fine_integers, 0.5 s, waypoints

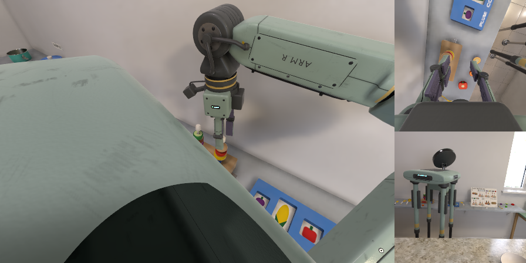R 435 295 218, 8 -10 -99, -82 -58 -1, 44. Base. Camera 202 67 551, 40 59 -70, 83 -56 0
43485,29528,21824,27393,-14200,1726,4400,0,0,0

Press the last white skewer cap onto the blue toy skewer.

39002,25163,23894,27336,-14178,1716,4400,-3,3,1
